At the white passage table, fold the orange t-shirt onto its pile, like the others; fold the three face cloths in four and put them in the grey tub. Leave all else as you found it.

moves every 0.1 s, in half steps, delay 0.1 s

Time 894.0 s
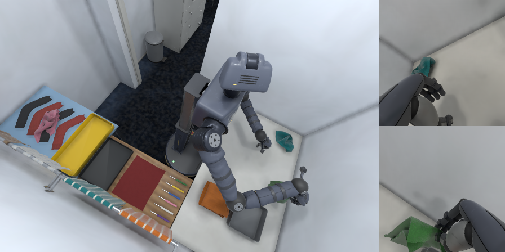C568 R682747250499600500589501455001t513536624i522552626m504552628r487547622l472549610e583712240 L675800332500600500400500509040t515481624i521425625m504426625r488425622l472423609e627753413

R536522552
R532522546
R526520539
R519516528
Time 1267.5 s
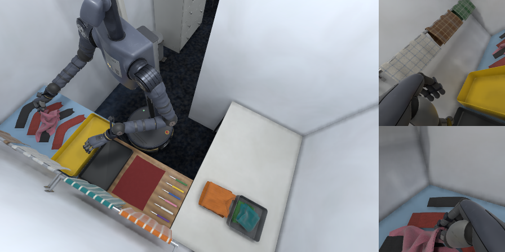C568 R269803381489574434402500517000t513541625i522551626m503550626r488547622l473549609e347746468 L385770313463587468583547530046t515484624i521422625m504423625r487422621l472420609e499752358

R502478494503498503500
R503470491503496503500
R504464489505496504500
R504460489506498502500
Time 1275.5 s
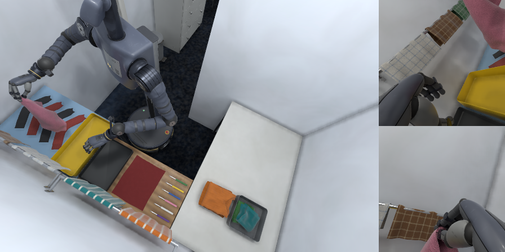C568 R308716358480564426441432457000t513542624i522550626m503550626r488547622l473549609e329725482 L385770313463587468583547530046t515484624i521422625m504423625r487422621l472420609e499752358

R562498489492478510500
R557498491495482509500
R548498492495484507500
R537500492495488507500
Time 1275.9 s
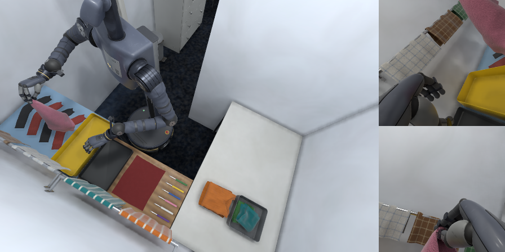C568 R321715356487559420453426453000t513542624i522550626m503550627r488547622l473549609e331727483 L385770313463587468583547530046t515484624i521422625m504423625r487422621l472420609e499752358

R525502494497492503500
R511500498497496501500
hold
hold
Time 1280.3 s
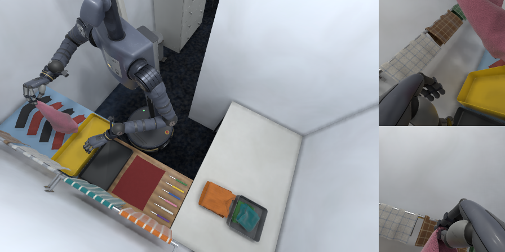C568 R326715355490557418457423453000t513542624i522550626m503550627r488547622l473549609e333729483 L385770313463587468583547530046t515484624i521422625m504423625r487422621l472420609e499752358

hold
hold
hold
hold
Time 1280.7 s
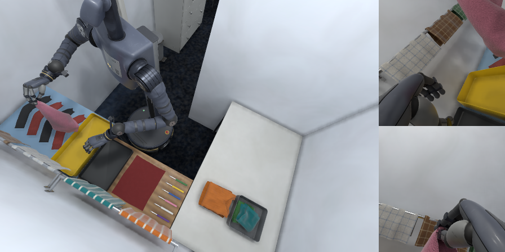C568 R326715355490557418457423453000t513542624i522550626m503550627r488547622l473549609e333729483 L385770313463587468583547530046t515484624i521422625m504423625r487422621l472420609e499752358

hold
hold
hold
hold
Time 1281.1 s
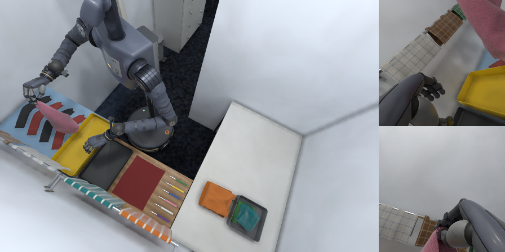C568 R326715355490557418457423453000t513542624i522550626m503550627r488547622l473549609e333729483 L385770313463587468583547530046t515484624i521422625m504423625r487422621l472420609e499752358

hold
hold
hold
hold
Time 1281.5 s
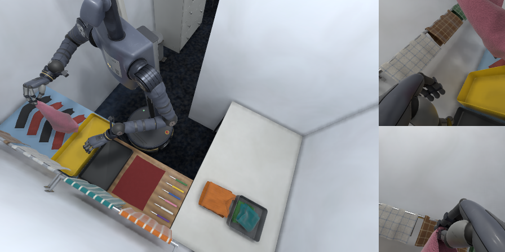C568 R326715355490557418457423453000t513542624i522550626m503550627r488547622l473549609e333729483 L385770313463587468583547530046t515484624i521422625m504423625r487422621l472420609e499752358

hold
hold
hold
hold
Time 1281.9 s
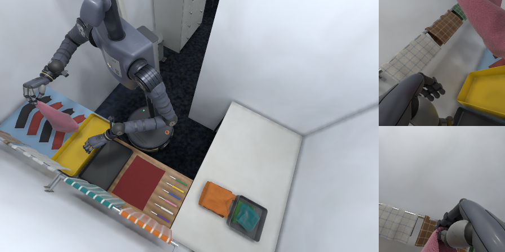C568 R326715355490557418457423453000t513542624i522550626m503550627r488547622l473549609e333729483 L385770313463587468583547530046t515484624i521422625m504423625r487422621l472420609e499752358

hold
hold
hold
hold
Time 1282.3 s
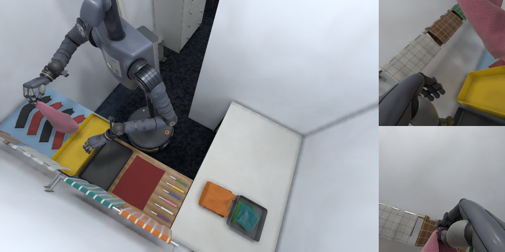C568 R326715355490557418457423453000t513542624i522550626m503550627r488547622l473549609e333729483 L385770313463587468583547530046t515484624i521422625m504423625r487422621l472420609e499752358

hold
hold
hold
hold
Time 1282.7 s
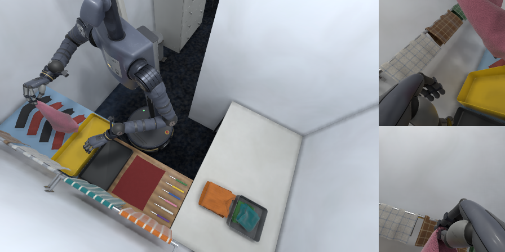C568 R326715355490557418457423453000t513542624i522550626m503550627r488547622l473549609e333729483 L385770313463587468583547530046t515484624i521422625m504423625r487422621l472420609e499752358

hold
Le496504511
Le487510529
Le480514542
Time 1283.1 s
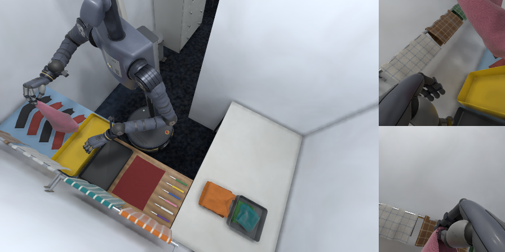C568 R326715355490557418457423452000t513542624i522550626m503550627r488547622l473549609e333729483 L385770312462587468583547530046t515484624i521422625m504423625r487422621l472420609e499752359

Le481512540
hold
hold
hold
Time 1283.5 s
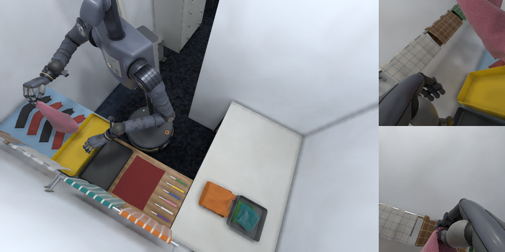C568 R326715355490556418457423453000t513542624i522550626m503550627r488547622l473549609e333729483 L385770313463587468583547530046t515484624i521422625m504423625r487422621l472420609e495754366

hold
hold
hold
hold
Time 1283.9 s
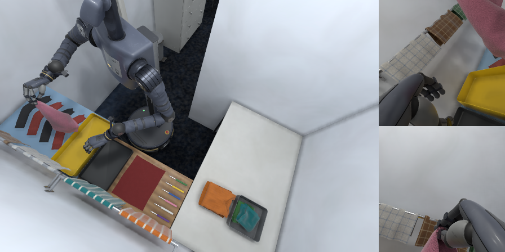C568 R326715355490557418457423452000t513542624i522550626m503550627r488547622l473549609e333729483 L385770312463587468583547530046t515484624i521422625m504423625r487422621l472420609e495754366

B500500502
B500500508
B500500517
B500500526
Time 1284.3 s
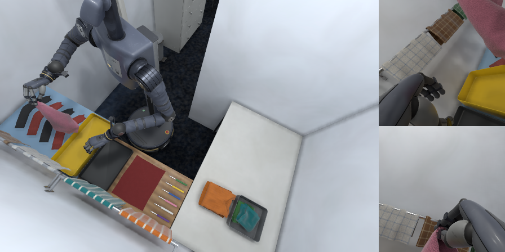C568 R327715353491556418457423452000t513542624i522550626m503550627r488547622l473549609e333729482 L387770312463587468583547532046t515484624i521422625m504423625r487422621l472420609e496754366

L503500499 B500500534
R503500497 B500500542
B500500549
B500500556
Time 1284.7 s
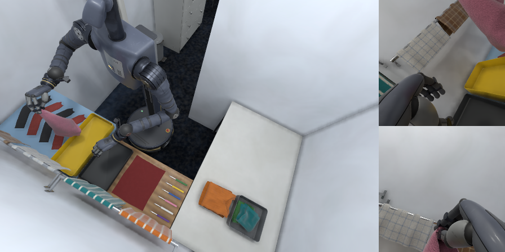C568 R336716340500557417463423447000t513542624i522550626m503551627r488547622l473549609e328729471 L401770306467587464578547541046t515484624i521422625m504423625r487422621l472420609e502754372

B500500562
B500500567
L503500499 B500500571
B500500575
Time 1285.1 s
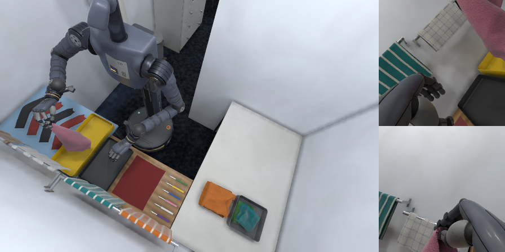C568 R355716321516557419474423441000t512542624i522550625m503551627r488547622l473549609e322730448 L425770301475587458569547555046t515484624i521422625m504423625r487422621l472420609e511754384

R503498499500498500500 L502500501 B500500578
B500500580
B500500580
B500500580
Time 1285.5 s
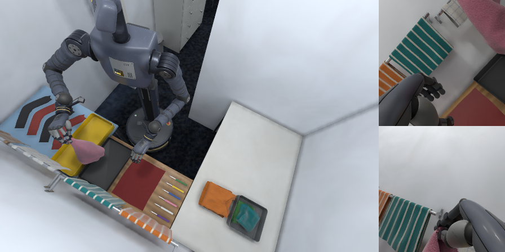C568 R383715304536557426490423437000t512542624i522550625m503551627r488547622l473549609e320729419 L456770300485587453554547570046t515484624i521422625m504423625r487422621l472420609e519754402

B500500579
B500500578
B500500575
B500500570
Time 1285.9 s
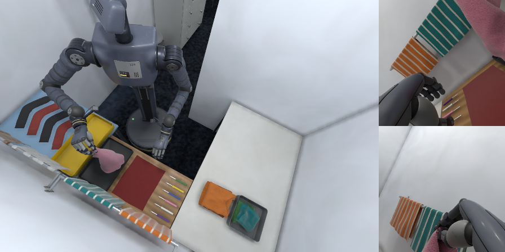C568 R415715293553557437505423436000t512542624i522549625m503551627r488547622l473549609e325729390 L486770308497587451535547581046t515484624i521422625m504423625r487422621l472420609e523754422

B500500565
R497500501 B500500560
B500500554
B500500547
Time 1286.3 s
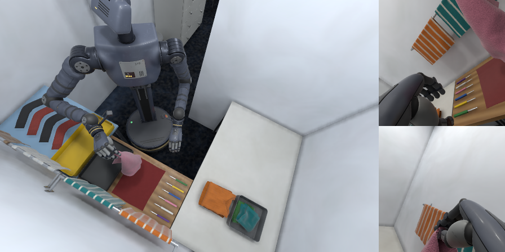C568 R441715291564557448518423438000t512542624i522549625m503551627r488547622l473549609e335729367 L509770319507587451518547586046t515484624i521422625m504423625r487422621l472420609e522754439

L498500499 B500500540
B500500532
R497500501 B500500523
L498498499 B500500514
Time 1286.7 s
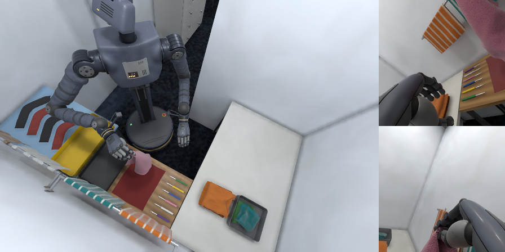C568 R457715291570557456525423441000t512542624i522549625m503551627r488547622l473549609e343729354 L521771327512587453508547588046t515484624i521422625m504423625r487422621l472420609e520754449

R496498499 B500500506
L498500499
L498500499 B500500501
B500500503
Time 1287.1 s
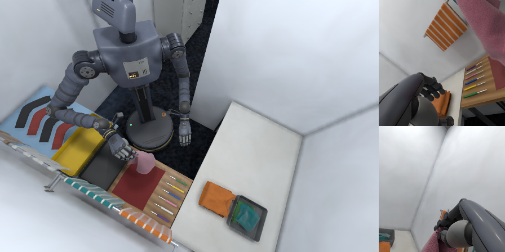C568 R459715292570557457526423441000t512542624i522549625m503551627r488547622l473549609e345729351 L522770328513587453507547588046t515484624i521422625m504423625r487422621l472420609e519754451

B500500505
R501500503 B500500507
B500500508
B500500510
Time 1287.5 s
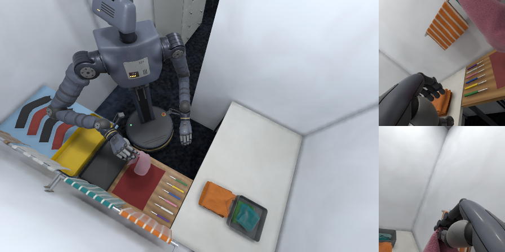C568 R461715292571557458527423442000t512542624i522549625m503551627r488547622l473549609e346729350 L524770330514587453505547588046t515484624i521422625m504423625r487422621l472420609e519754452

R500500500 B500500511
B500500512
B500500512
B500500514
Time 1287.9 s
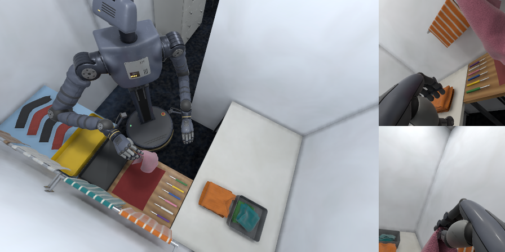C568 R466715293573557461529423442000t512542624i522549625m503551627r488547622l473549609e349729347 L527770333516587453502547588046t515484624i521422625m504423625r487422621l472420609e518754454

B500500515
B500500515
B500500516
B500500517
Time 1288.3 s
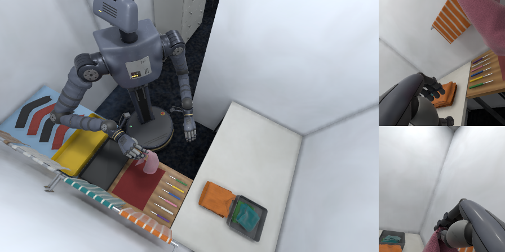C568 R472715294574557464531423444000t512542624i522549625m503551627r488547622l473549609e352729343 L531770337518587454498547588046t515484624i521422625m504423625r487422621l472420609e517754458

B500500517
B500500517
B500500517
B500500517
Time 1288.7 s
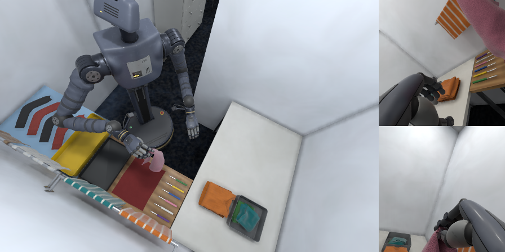C568 R479715296576557468534423446000t512542624i522549625m503551627r488547622l473549609e357729339 L536770342520587455494547588046t515484624i521422625m504423625r487422621l472420609e515754462

B500500517
B500500517
B500500517
B500500516
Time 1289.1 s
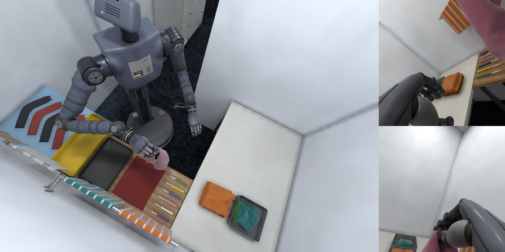C568 R486715298578557472537423447000t512542624i522549625m503552627r488547622l473549609e361729334 L540770347522587456489547588046t515484624i521422625m504423625r487422621l472420609e513754465

B500500515
B500500514
B500500514
B500500513
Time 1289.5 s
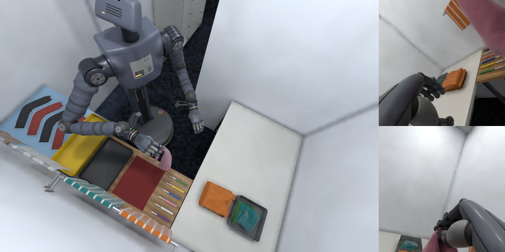C568 R492715300579557476539423449000t512542624i522549625m502552627r488547622l473549609e366729331 L544770351524587457485547587046t515484624i521422625m504423625r487422621l472420609e511754469

B500500512
B500500510
B500500509
B500500508
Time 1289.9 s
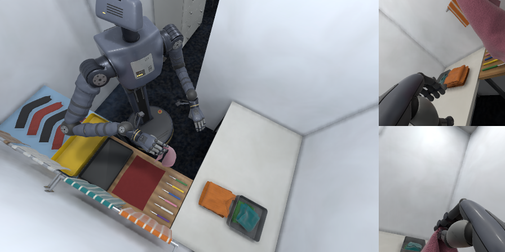C568 R496715302580557479541423451000t512542624i522549625m502552627r488547622l473549609e370729328 L546770355526587458482547587046t515484624i521422625m504423625r487422621l472420609e509754471

B500500507
B500500505
B500500503
hold
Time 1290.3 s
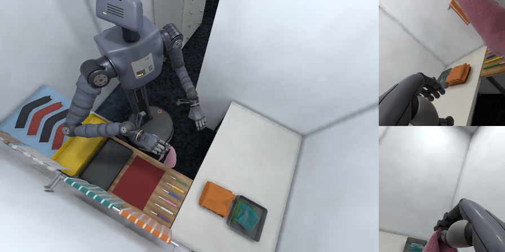C568 R498715303580557480542423451000t512542624i522549625m502552627r488547622l473549609e372729326 L548770357527587459480547586046t515484624i521422625m504423625r487422621l472420609e508754473

hold
hold
hold
hold
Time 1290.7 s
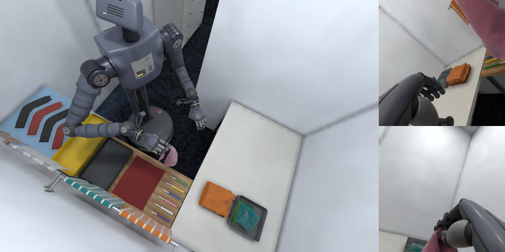C568 R498715303580557480542423452000t512542624i522549625m502552627r488547622l473549609e372729326 L548770357527587459480547586046t515484624i521422625m504423625r487422621l472420609e508754473

hold
hold
hold
hold
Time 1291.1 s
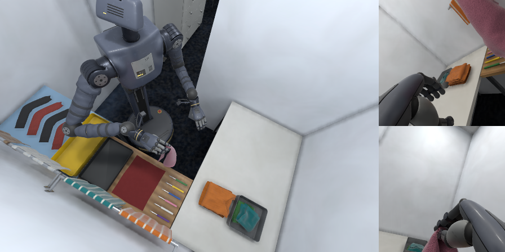C568 R498715303580557480542423451000t512542624i522549625m502552627r488547622l473549609e372729326 L548770357527587459480547586046t515484624i521422625m504423625r487422621l472420609e508754473

hold
hold
hold
hold
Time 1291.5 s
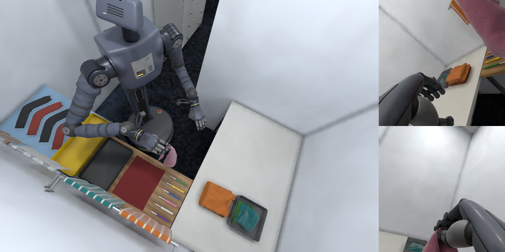C568 R498715303580557480542423451000t512542624i522549625m502552627r488547622l473549609e372729326 L548770357527587459480547586046t515484624i521422625m504423625r487422621l472420609e508754473

hold
hold
hold
hold
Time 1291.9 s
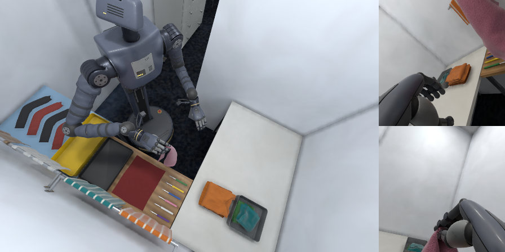C568 R498715303580557480542423451000t512542624i522549625m502552627r488547622l473549609e372729326 L548770357527587459480547586046t515484624i521422625m504423625r487422621l472420609e508754473

hold
hold
hold
hold
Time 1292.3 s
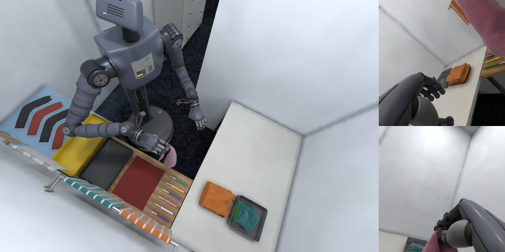C568 R498715303580557480542423451000t512542624i522549625m502552627r488547622l473549609e372729326 L548770357527587459480547586046t515484624i521422625m504423625r487422621l472420609e508754473

hold
hold
hold
hold
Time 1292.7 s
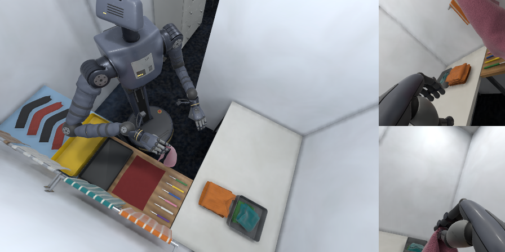C568 R498715303580557480542423451000t512542624i522549625m502552627r488547622l473549609e372729326 L548770357527587459480547586046t515484624i521422625m504423625r487422621l472420609e508754473

hold
hold
hold
hold
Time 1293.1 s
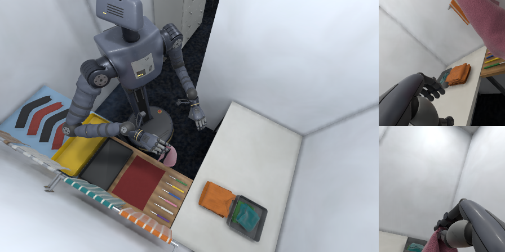C568 R498715303580557480542423451000t512542624i522549625m502552627r488547622l473549609e372729326 L548770357527587459480547586046t515484624i521422625m504423625r487422621l472420609e508754473

hold
hold
hold
hold
hold
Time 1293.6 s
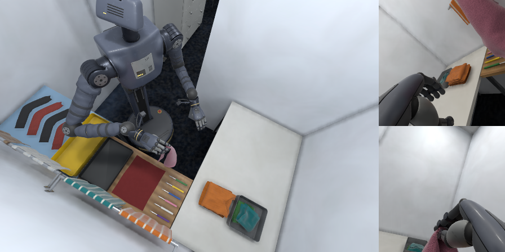C568 R498715303580557480542423451000t512542624i522549625m502552627r488547622l473549609e372729326 L548770357527587459480547586046t515484624i521422625m504423625r487422621l472420609e508754473

hold
hold
hold
hold
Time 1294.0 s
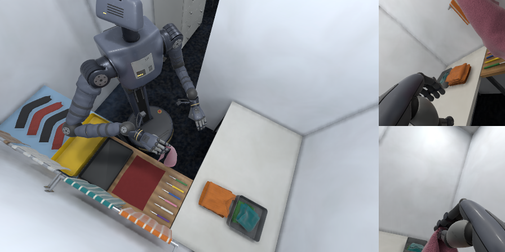C568 R498715303580557480542423451000t512542624i522549625m502552627r488547622l473549609e372729326 L548770357527587459480547586046t515484624i521422625m504423625r487422621l472420609e508754473

hold
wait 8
B500500499
B497500490
B491500474
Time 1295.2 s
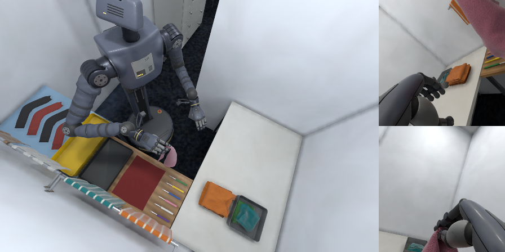C568 R498715303580557480542423451000t512542624i522549625m502552627r488547622l473549609e372729326 L548770357527587459480547586046t515484624i521422625m504423625r487422621l472420609e508754473

R496498500 B485501457
L493496502 B481501445
B479501437
R495498502 B477501434
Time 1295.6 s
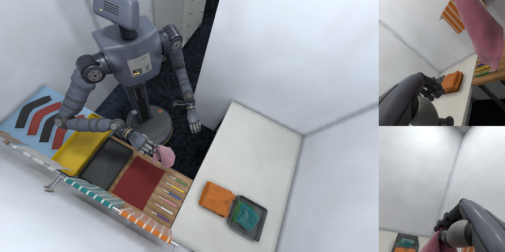C568 R480715301577557471536423447000t512542624i522549625m502552627r488547622l473549609e357729340 L535771349522587456490547588046t515484624i521422625m504423625r487422621l472420609e510754469

B478501435
R504500501 B480501441
B483501450
B488501465
